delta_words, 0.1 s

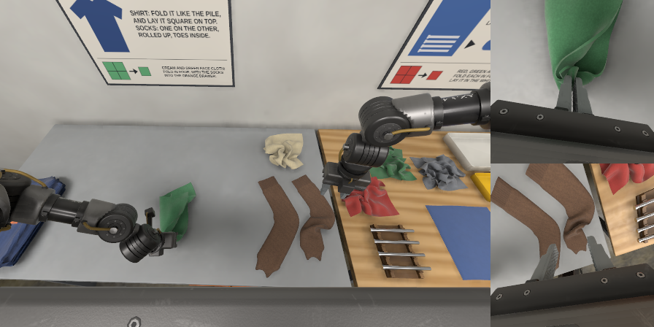R 275 578 302, 0 100 -1, 98 0 -21, 50. L -275 757 211, -1 95 31, 100 0 2, 5. Base. Head 0 54. Camera 1617, 0 81 58, 100 0 0

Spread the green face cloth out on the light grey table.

R left 2 up 1 away 1 L right 5 away 5 cw 1 close 5 B500500511 E500500
